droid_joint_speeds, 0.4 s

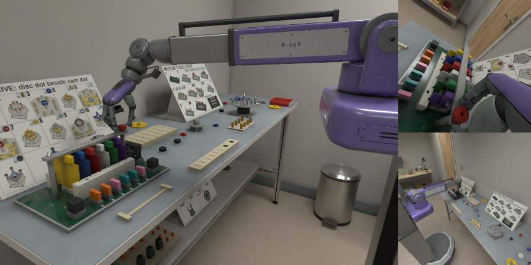R joints -3 86 150 28 -69 -63, 714 116 144, -4 -9 -100, 50 86 -10, 34, tips 15 23 122, 24 72 123, 6 72 123, -8 31 78, -18 32 70. Torso joints 704. Base. Camera 236 813 394, 30 -90 -32, -95 -32 2

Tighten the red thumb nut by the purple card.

[-0.02, 0.02, 0.191, 0.04, -1.11, -1.81, 0.64, 0.000, 0.000, 0.000, 0.000, 0.000, 0.000, 0.000, 0.000, 0.000, 0.000, 0.000, 0.000, 0.000, 0.000, 0.000, 0.000, 0.000, 0.000, 0.000]
